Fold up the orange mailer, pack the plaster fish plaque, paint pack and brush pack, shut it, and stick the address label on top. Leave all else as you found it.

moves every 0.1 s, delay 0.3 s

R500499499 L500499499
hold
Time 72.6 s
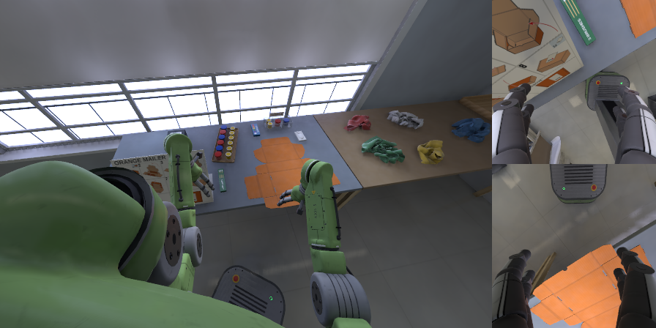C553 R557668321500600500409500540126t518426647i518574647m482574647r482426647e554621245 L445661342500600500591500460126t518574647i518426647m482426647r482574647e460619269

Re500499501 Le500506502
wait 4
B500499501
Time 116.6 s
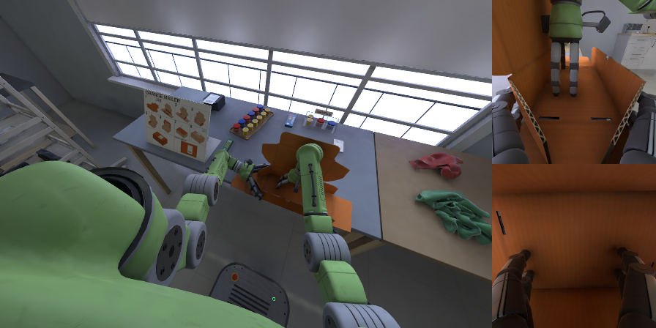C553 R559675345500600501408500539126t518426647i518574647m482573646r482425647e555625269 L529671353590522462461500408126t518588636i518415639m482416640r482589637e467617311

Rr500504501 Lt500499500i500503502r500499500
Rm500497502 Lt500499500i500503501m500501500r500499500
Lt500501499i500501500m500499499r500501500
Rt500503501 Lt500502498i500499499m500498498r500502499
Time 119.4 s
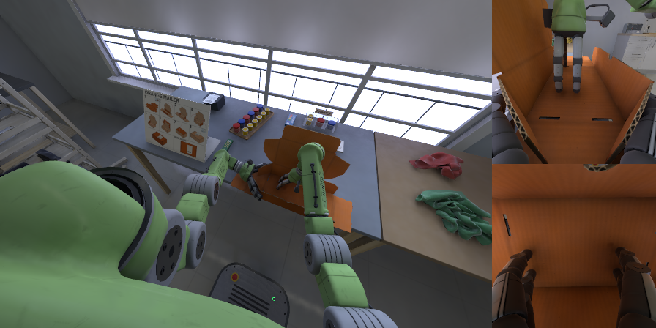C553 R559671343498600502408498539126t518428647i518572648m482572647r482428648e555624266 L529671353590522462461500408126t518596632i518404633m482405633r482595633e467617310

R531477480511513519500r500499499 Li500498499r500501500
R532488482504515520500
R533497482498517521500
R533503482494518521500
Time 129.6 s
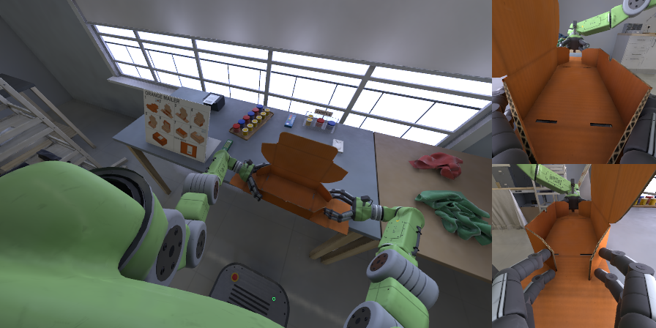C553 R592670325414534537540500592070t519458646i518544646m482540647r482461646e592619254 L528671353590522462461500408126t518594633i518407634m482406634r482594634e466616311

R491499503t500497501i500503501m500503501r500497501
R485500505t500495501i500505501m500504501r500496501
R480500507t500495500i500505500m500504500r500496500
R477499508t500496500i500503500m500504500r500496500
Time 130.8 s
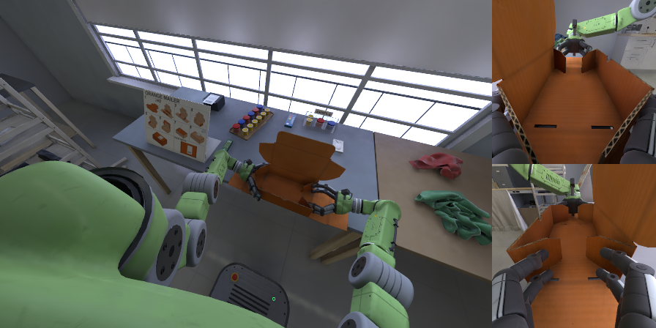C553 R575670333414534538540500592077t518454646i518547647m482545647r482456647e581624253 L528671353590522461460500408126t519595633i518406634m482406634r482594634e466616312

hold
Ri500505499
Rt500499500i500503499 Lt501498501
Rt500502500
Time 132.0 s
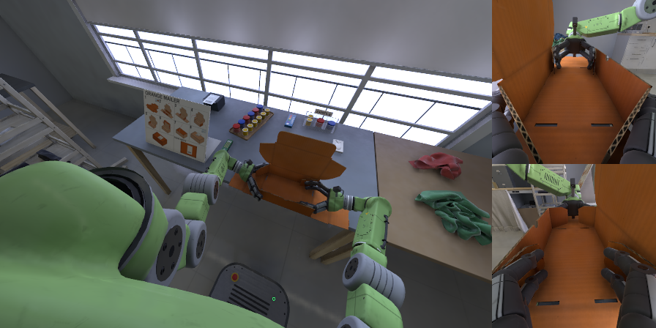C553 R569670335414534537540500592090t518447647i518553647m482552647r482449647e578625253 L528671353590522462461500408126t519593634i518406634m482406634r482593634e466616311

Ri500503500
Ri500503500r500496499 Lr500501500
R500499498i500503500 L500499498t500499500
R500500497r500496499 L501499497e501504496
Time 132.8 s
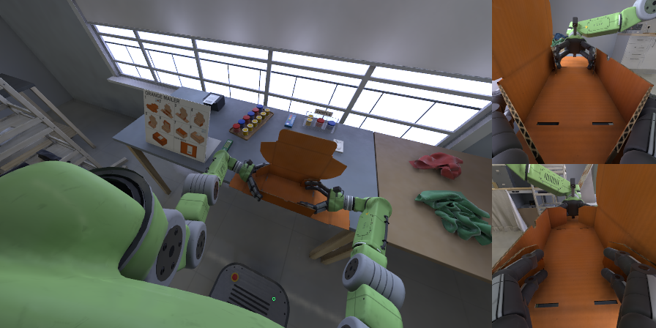C553 R569670335414534538540500592091t518447647i518553647m482552647r482447646e578625252 L528671352590522462461500408126t519594633i518406634m482406634r482595633e466616311

R510499494t500508500i500495500m500490500
R514499492t500506500i500495500m500496500r500505500 Lt500499501
R520499490t500498500i500495500m500496500r500505500
R525500488t500498500i500493500m500494499r500507500
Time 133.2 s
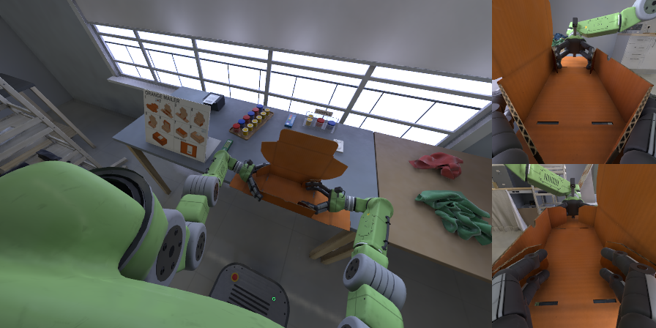C553 R570669334414534538540500592078t518453647i518548647m482549647r482452646e579624253 L528671352590522462461500408126t519594633i518406634m482406634r482593634e467617310

R530500486t500509499i500484499m500483498r500517499
R532498485500500498500t500513499i500483498m500482498r500518498 Lr500501500
R534493483500499492500t500497500i500508500m500508500r500493500
R533488483501497485500t500490500i500515501m500515501r500485501 Li500499500
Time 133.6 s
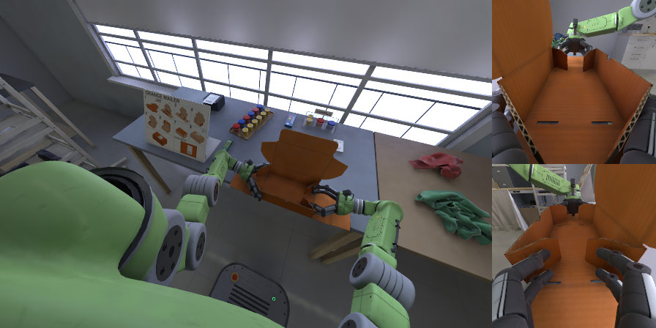C553 R579669330414534538540500592068t518456647i518541647m482541647r482459646e583623253 L528671352590522462461500408126t519594633i518406634m482406634r482593634e466617310

R524486485505495481500
R514486489510493480500 Li500500501
R507487491513491480500
R505488492515491480500
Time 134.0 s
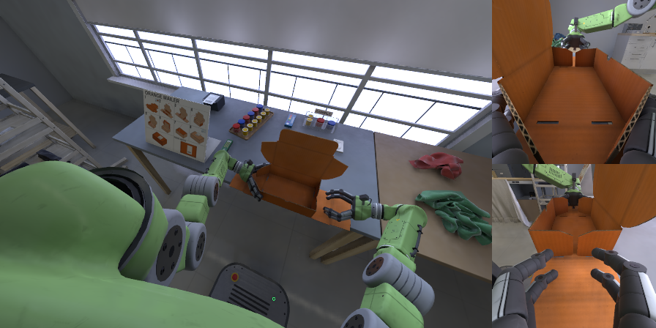C553 R592667324417542537538495592064t518459646i518539647m482539646r482462646e589619251 L528671352590522462461500408126t519594634i518406633m482406634r482594634e466617310

R504489491515491481500 Li500503501
R505488491515490481500 Lt500499500
R506489490515490481500
R507493487514489481500 Li500502501
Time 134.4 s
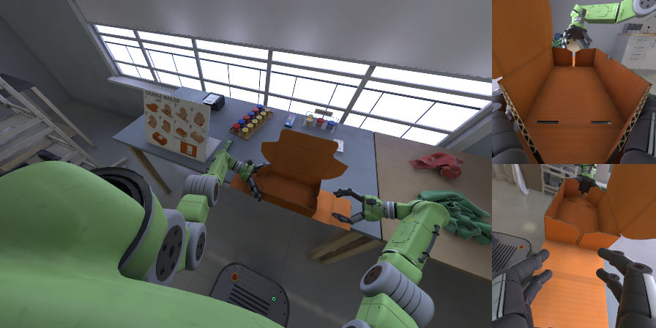C553 R598663320428559537523470592073t518455646i518544647m482544646r482456647e584620246 L528671352590522462461500408126t519593634i518404633m482406634r482594634e466617310

R509500480514487483500 Li500501501
R512507473513485484500
R515513467512483485500
R517517463511481485500 Lt499500500
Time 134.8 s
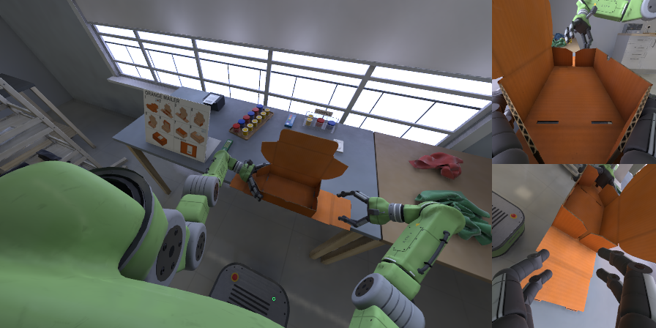C553 R601659316440568542498447585073t518455646i518544647m482544646r482456647e579623241 L528671352590522462461500408126t519593633i518407634m482406634r482594634e466617310

R517519462511481486500
R515517465510483487500
R509510478506489492500 Lt500501500
R503503492
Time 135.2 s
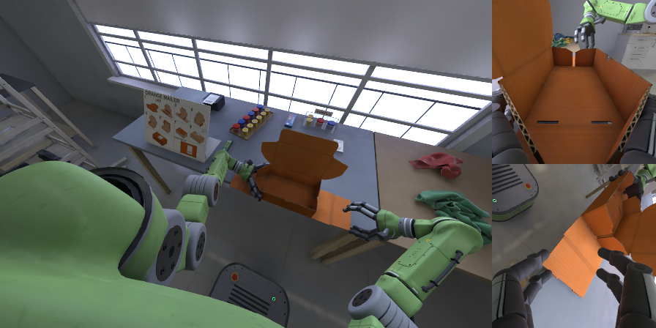C553 R607664304446574541466436569073t518455646i518544647m482544646r482456647e577627235 L528671352590522462461500408126t518593633i518406634m482406634r482594634e466617310

Lt501500500
hold
hold
R500502497501499500500
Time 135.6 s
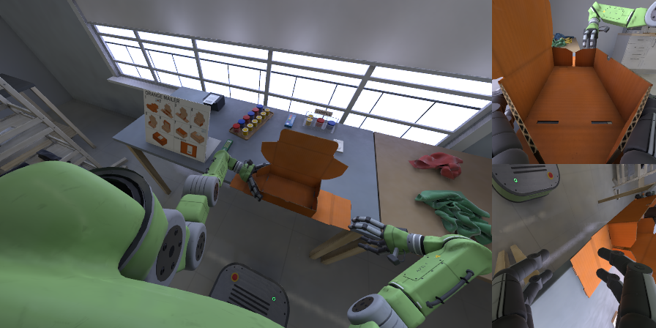C553 R612669294448576540448435556073t518455646i518544647m482544646r482456647e577629232 L528671352590522462461500408126t518594633i518406634m482406634r482594634e466617311

R504516484504494500500 Lt500499501
R508532471507489501500e509504495
R508541469508487502500e512505495
R505544476508489502500
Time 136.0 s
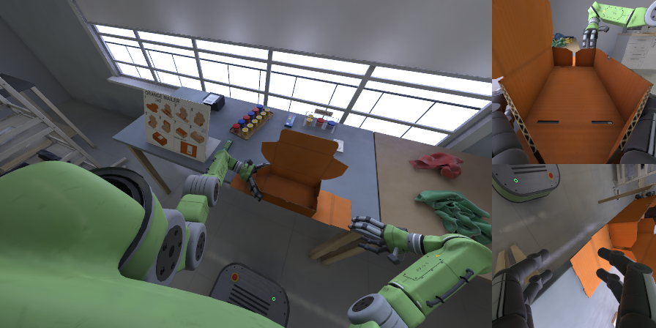C553 R612669294448576540448435556073t518455646i518544647m482544646r482456647e577629232 L529671352590522462461500408126t519594633i518406634m482406634r482594634e466617310

R497547491505492501500
R491547505501495499500 L500499499i500501500
R487538517500497498500
R487524522500498498500
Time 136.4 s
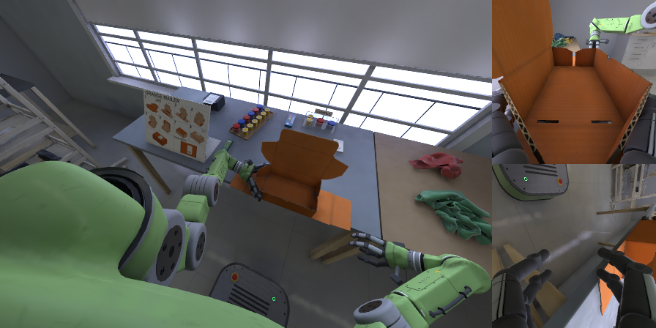C553 R614685283439570539443428539073t518455646i518544647m482544646r482456647e581632231 L528671352590522462461500408126t519594633i518406634m482406634r482594634e466617310

R489504523
R492487520 Li500499500
R496473512499501499500
R497466504 Li500499500
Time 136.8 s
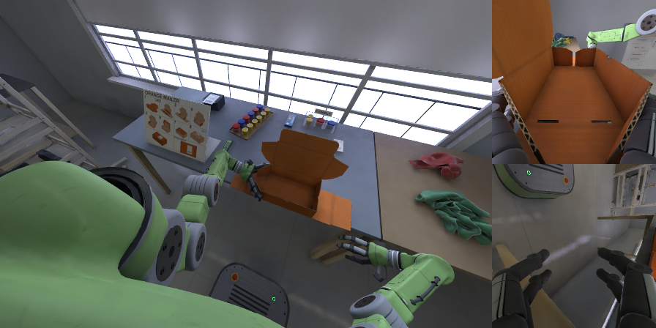C553 R610701288437569536440428534073t518455646i518544647m482544646r482456647e582637233 L529671352590522462461500408126t519594633i518408634m482406634r482594634e466617310

R498460501500500498500
R497458501501499498500m500501500
R494456503502498498500
R491455506503497498500 Li500502501
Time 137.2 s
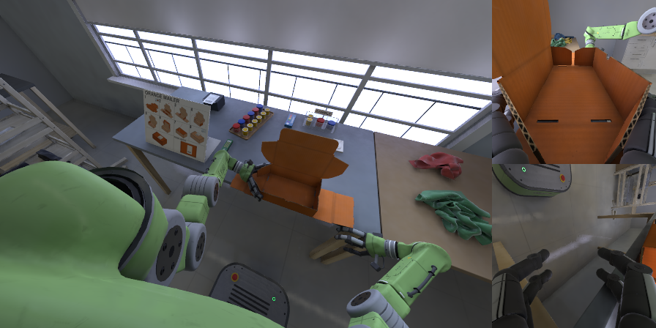C553 R608692294438570536439429536073t518455646i518544647m482544646r482456647e580636234 L529671352590522462461500408126t519594633i518405633m482406634r482594634e466617310

R487457511503496498500e495478502 Le500501501
R483461517503495499500
R479466522502495500500
R477471526501494501500
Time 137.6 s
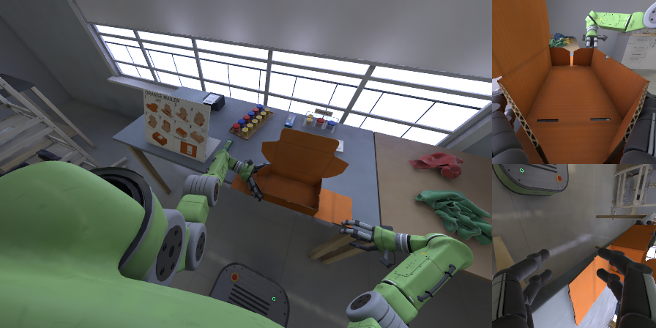C553 R606674296441572536436431533073t518455646i518544647m482545646r482456647e577630234 L529671352590522462461500408126t519594633i518405633m482406634r482594634e466617310

R475476530501495501500
R474481532501496502500
R476487533502497501500
R478491532t500499500i500502500m500501500r500498500
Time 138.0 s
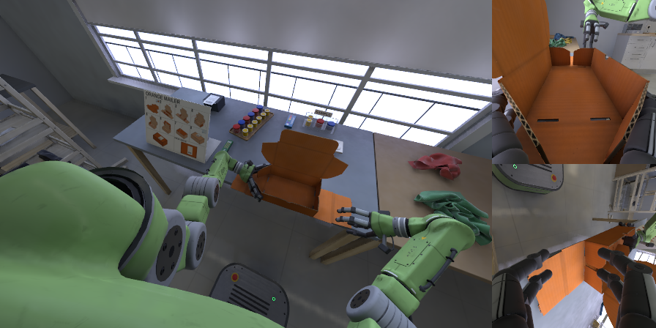C553 R598661304439572534433431526073t518455646i518544647m482545646r482456647e575624237 L529672352590522462461500408126t519594633i518406634m482406634r482594634e467618310

R477496526503499500500
R476501519503500499500t500500501i500501500m500500501r500499500
R475507512503501497500i500499500m500499500r500501500
R476511508502501493500t500502500i500497500m500498500r500502500
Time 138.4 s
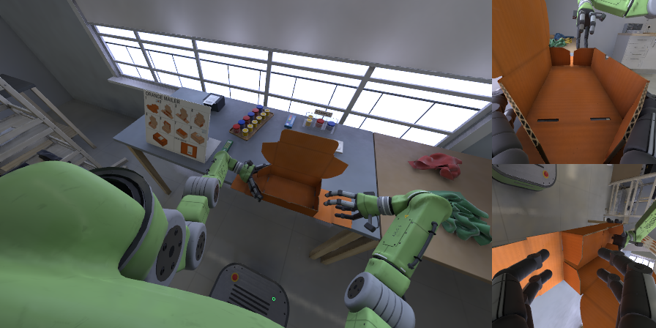C553 R588655318437571532432430522073t518455646i518545647m482545646r482455647e575622243 L529672352590522462461500408126t519594633i518406634m482406634r482594634e467618310

R479514506500502488500t500504500i500495500m500495500r500506500 Lt499499500
R484515505498503482500t500501500i500498500m500498500r500502500
R489514502497504478500t500501500i500498500m500498500r500502500
R493511501496504477500t500509499i500488499m500488499r500512499
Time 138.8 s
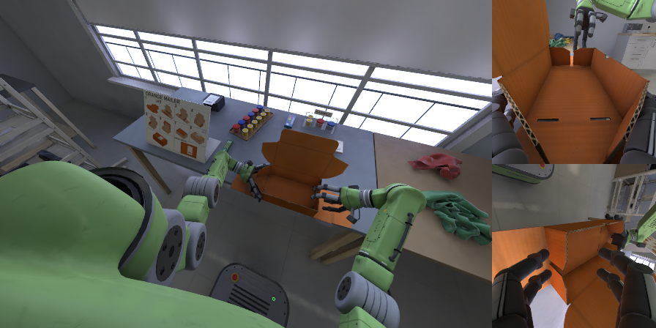C553 R578658325441573534429433520073t518455647i518545647m482545647r482455647e570627242 L529672352590522462461500408126t519594633i518406634m482406634r482594634e466618310

R497506500498503485500t500502500i500498500m500498500r500502500 Li500502501
Rt500505500i500494500m500494500r500506500 Lt501500500
R501500499500500499500t500498500i500503500m500503500r500496500
Rt500499500r500497500
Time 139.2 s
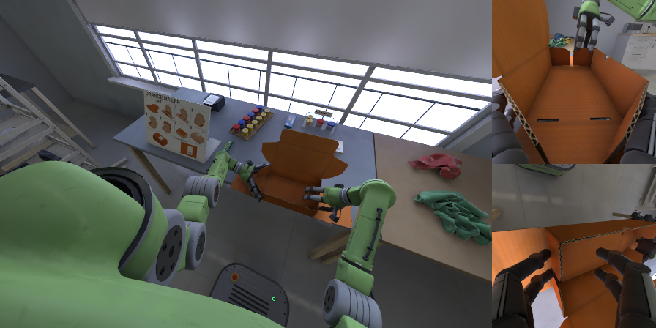C553 R573664326466588533414457526063t518460647i518539647m482539647r482461646e562631239 L529672352590522462461500408126t518593633i518406634m482406634r482594634e467618310

R500500499500500499500t500502500i500499500m500499500r500501500
R499503498500502494500t500505500i500493500m500493500r500507500 Li500500501
R499506498501503489500t500502500i500498500m500498500r500502500 Lt500499501i500499500
R500508497502503488500t500505500i500496500m500496500r500504500
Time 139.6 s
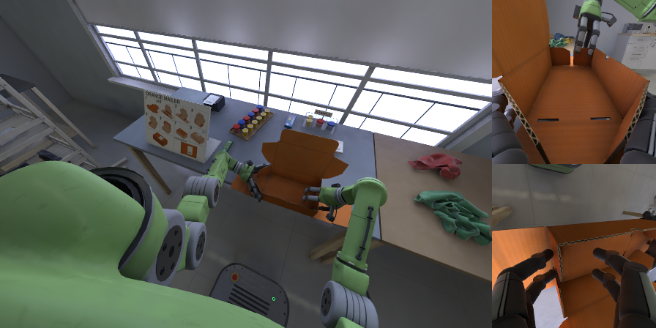C553 R573665326471590533412462527060t518461647i518538646m482538646r482462646e561631239 L529672352590522462461500408126t518594633i518407634m482406634r482594634e467618310

R501507497502502490500t500507499i500491499m500491499r500509499
R503508497502501494500t500515497i500479495m500479495r500521495
R504508498502501497500t500503500i500497500m500497500r500502500 Li500501501
R504508497t500496501i500499501m500499501r500501501
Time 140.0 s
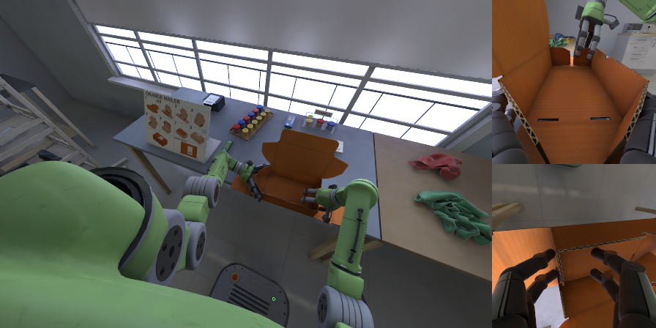C553 R574667326483592535409472529053t518465647i518534647m482534647r482466646e559633236 L529672352590522462461500408126t519593633i518406634m482406634r482594634e467618310

R503506497t500503500i500497500m500497500r500503500
R503505498t500514497i500482495m500482495r500518495 Li500502500
R504504498t500500501i500500501m500500501r500499501
R504503498t500497502i500501503m500501503r500499503
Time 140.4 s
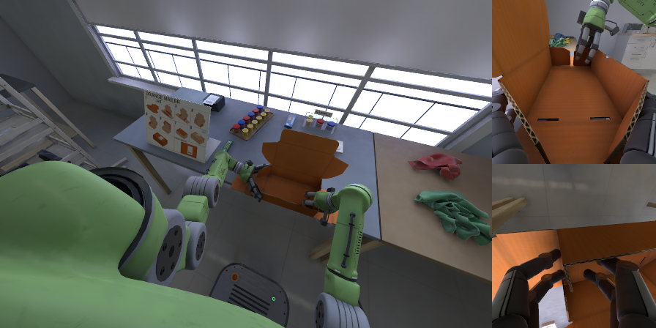C553 R575671325489592537407477530036t518472646i518524646m482524646r482475645e557635233 L529672352590522462461500408126t518593633i518406634m482406634r482594634e467618310

R504501497i500501503m500501503r500498503 Lt500500501
R503500497r500503501
R502500498t500498500i500495500m500495500r500505500 Li500498499
R501499499i500495500m500495500r500505500 Lt500499500
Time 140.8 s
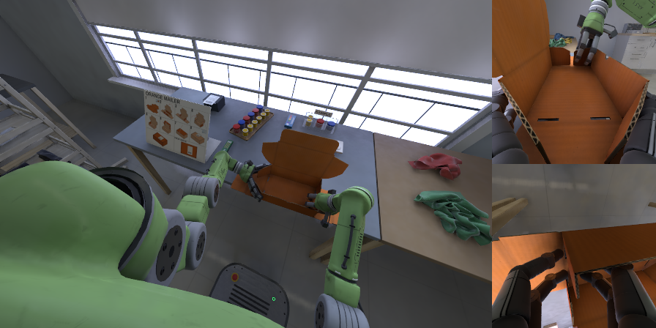C553 R577673325489592537407477530026t518476646i518518646m482518646r482481646e558636232 L529672352590522462461500408126t518593633i518408635m482406634r482594634e467618310

Ri500495500m500495500r500505500 Li500498499
R500498499i500495500m500495500r500505500
R500498499i500495500m500495500r500505500 Li500499499
R500498499i500495500m500495500r500506500
